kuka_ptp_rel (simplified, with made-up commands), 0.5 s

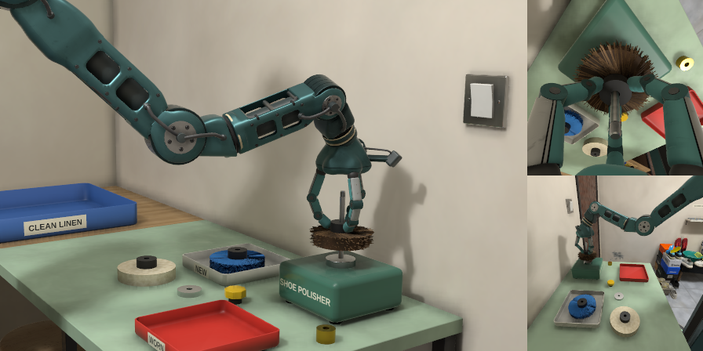R joints -11 39 71 20 -75 149, 621 145 162, 0 0 -100, -73 -68 0, 35, tips 0 -25 152, 22 13 152, -22 13 152. Torso joints 746. Base. Camera 305 -1165 479, 13 98 -17, 99 -13 1

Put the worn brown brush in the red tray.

PTP_REL {A1 0.01, A2 5.26, A3 8.08, A4 -0.56, A5 -12.55, A6 4.58}
GRIP(19.2)
SET_thumb({thumb_x 0.0, thumb_y 4.7, thumb_z -2.5})
SET_index({index_x -6.0, index_y -4.0, index_z -4.1})
SET_middle({middle_x 6.1, middle_y -4.1, middle_z -5.1})
